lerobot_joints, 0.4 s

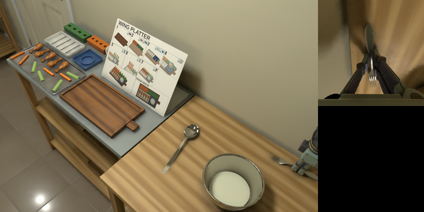R joints 20 100 -94 48 -76 90 113, 911 68 26, 3 9 -100, -100 -9 -4, 10. Torso joints 602. Base. Camera 94 56 1035, 50 45 -74, 67 -74 0
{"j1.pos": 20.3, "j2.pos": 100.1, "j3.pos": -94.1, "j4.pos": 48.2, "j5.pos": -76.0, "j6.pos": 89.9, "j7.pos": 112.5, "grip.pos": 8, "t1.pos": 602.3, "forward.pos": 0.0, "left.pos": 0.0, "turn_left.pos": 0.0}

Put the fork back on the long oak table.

{"j1.pos": 20.5, "j2.pos": 99.8, "j3.pos": -94.3, "j4.pos": 48.5, "j5.pos": -76.2, "j6.pos": 89.5, "j7.pos": 112.6, "grip.pos": 0, "t1.pos": 602.3, "forward.pos": -0.1, "left.pos": 0.1, "turn_left.pos": 0.0}
